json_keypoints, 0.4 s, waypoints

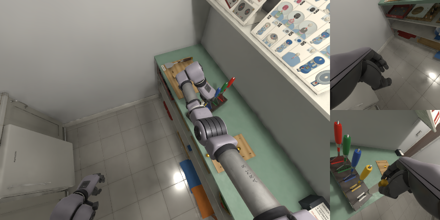R 600 -293 322, 0 0 -100, -58 -82 0, 18, tips 15 31 124, 22 64 125, 5 63 125, -12 43 56, -28 41 50. L 195 337 214, -21 0 -98, -98 4 21, 26, tips 15 -26 124, 22 -68 126, 5 -68 126, -11 -40 66, -27 -38 59. Base. Camera 222 -7 993, 44 -5 -90, -11 -99 0
{"right": {"points": [599.8, -293.1, 442.1, 610.9, -278.1, 322.0, 589.3, -308.8, 322.1], "thumb": [15.4, 30.5, 124.2], "index": [21.9, 63.5, 125.4], "middle": [5.0, 62.6, 124.9], "ring": [-11.7, 42.5, 56.1], "little": [-27.8, 40.5, 50.5]}, "left": {"points": [220.1, 337.6, 330.9, 172.1, 337.9, 218.5, 217.5, 336.2, 208.7], "thumb": [14.6, -26.2, 124.1], "index": [22.3, -67.6, 125.6], "middle": [5.0, -67.7, 125.6], "ring": [-11.3, -39.8, 65.6], "little": [-27.1, -37.8, 59.2]}, "base": [0.0, 0.0, 0.000]}

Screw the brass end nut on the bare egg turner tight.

{"right": {"points": [599.8, -293.2, 441.6, 608.7, -275.1, 321.6, 591.7, -311.9, 321.6], "thumb": [15.0, 29.0, 124.1], "index": [22.0, 65.5, 125.3], "middle": [5.0, 64.7, 124.9], "ring": [-11.6, 42.2, 56.3], "little": [-27.6, 40.6, 50.4]}, "left": {"points": [220.1, 337.4, 331.0, 172.0, 337.7, 218.6, 217.6, 335.9, 208.7], "thumb": [14.6, -26.1, 124.1], "index": [22.5, -67.6, 125.6], "middle": [5.0, -67.8, 125.6], "ring": [-11.5, -39.9, 65.2], "little": [-27.4, -37.9, 58.6]}, "base": [-0.2, -0.2, 0.000]}
